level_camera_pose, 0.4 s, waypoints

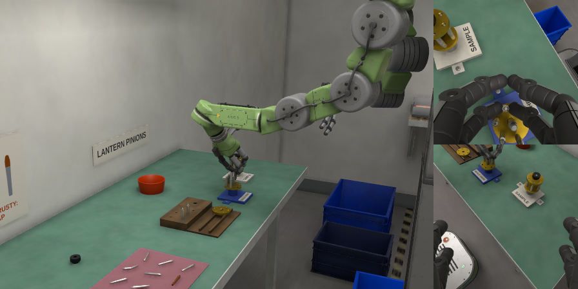R 365 390 1720, -68 68 -29, -46 -8 88, 126, tips 18 -74 147, 18 74 147, -18 74 147, -18 -74 147. L 85 507 1534, 44 81 39, 68 -1 -74, 0, tips 18 9 145, 18 -6 145, -18 -10 146, -18 11 146. Base. Camera 1407, 1 27 96, 100 -2 0
R591598680432568471454492588126t500500500i500500500m500500500r500500500 L521627634544581539568499426000t500500500i500500500m500500500r500500500 B500500500

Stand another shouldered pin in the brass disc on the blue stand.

L521628633543581539568500426000i500501499m500504499r500496499
